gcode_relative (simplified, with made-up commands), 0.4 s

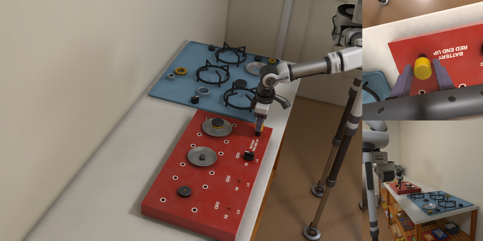R 474 498 109, 0 0 -100, -3 100 0, 39. Base. Camera 316 1848 1164, 26 -74 -62, -93 -36 4

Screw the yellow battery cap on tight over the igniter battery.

G91 G1 X-0.1 Y0.2 Z0.0 A0.0 B0.0 C0.3 S22.7
